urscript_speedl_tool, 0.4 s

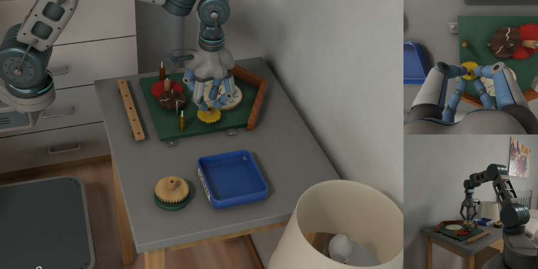R 50 867 1078, 0 100 0, 47 0 88, 27, tips 0 -23 157, 23 0 157, 0 23 157, -23 0 157. Base. Camera 937, 3 67 74, 100 -4 0

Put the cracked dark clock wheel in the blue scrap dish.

speedl(in_tool([0.173, 0.020, -0.041, 0.00, 0.00, 0.00]), a=5)
rq_move(215)
set_thumb([0.000, 0.000, 0.000])
set_index([0.000, 0.000, 0.000])
set_middle([0.000, 0.000, 0.000])
set_ring([0.002, 0.000, -0.001])
set_base([0.000, 0.000, 0.000])
